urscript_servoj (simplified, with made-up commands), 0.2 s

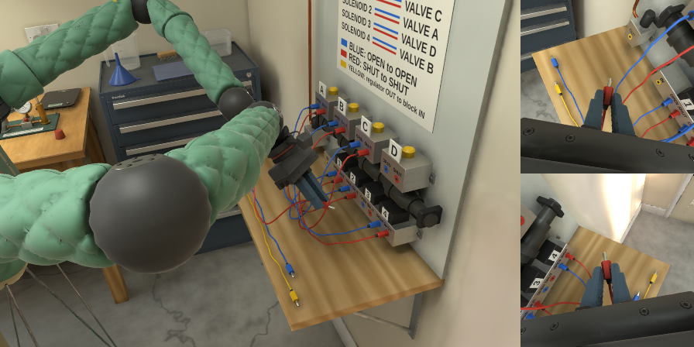R joints 110 41 -116 111 -116 92 -58, 815 -249 207, 42 -48 -77, -77 -63 -3, 13. L joints 110 27 -118 109 69 -92 133, 800 122 181, 43 48 -76, 78 -62 4, 13. Torso joints 645. Base. Camera 519 -928 757, 20 82 -54, 96 -29 -7
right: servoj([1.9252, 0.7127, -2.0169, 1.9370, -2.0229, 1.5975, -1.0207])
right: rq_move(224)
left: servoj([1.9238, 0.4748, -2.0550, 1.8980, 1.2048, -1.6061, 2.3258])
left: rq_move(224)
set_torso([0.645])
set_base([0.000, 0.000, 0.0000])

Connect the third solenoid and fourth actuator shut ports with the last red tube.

right: servoj([1.9435, 0.7819, -2.0220, 1.9631, -2.0796, 1.4898, -1.1766])
right: rq_move(255)
left: servoj([1.9165, 0.4148, -2.0340, 1.8948, 1.1650, -1.5355, 2.2552])
left: rq_move(255)
set_base([0.000, 0.000, -0.0004])
